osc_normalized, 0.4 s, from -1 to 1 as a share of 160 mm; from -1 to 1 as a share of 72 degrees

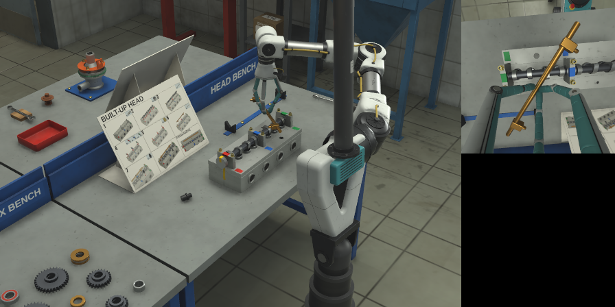R 575 -339 175, -2 1 -100, 50 87 0, 7, tips 0 -14 199, 4 6 198, -5 6 198. Base. Camera -824 1310 1388, 58 -60 -54, -73 -69 -2

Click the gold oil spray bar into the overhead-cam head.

[-0.063, 0.000, -0.011, -0.008, 0.017, -0.473, 1.00, 0.000, 0.000, 0.000, 0.000, 0.000, 0.000, 0.000, 0.000, 0.000, 0.000, 0.000, 0.000]
